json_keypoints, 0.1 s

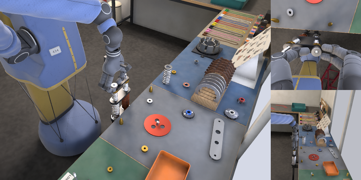R 638 -111 144, -1 0 -100, -1 -100 0, 33, tips 0 -30 159, 15 26 160, -15 26 161. Base. Camera 1089 -664 782, -38 63 -68, 84 54 3
{"arm": {"points": [639.4, -111.2, 264.2, 638.7, -84.6, 144.3, 638.1, -137.2, 144.2], "thumb": [0.0, -29.5, 158.9], "index": [15.2, 25.7, 160.5], "middle": [-15.2, 25.6, 160.6]}, "base": [0.0, 0.0, 0.000]}

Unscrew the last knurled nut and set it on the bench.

{"arm": {"points": [639.8, -111.4, 264.2, 649.4, -88.2, 144.0, 627.9, -135.3, 144.3], "thumb": [0.0, -28.1, 158.9], "index": [15.2, 26.5, 160.4], "middle": [-15.2, 26.3, 160.5]}, "base": [0.1, 0.0, 0.000]}
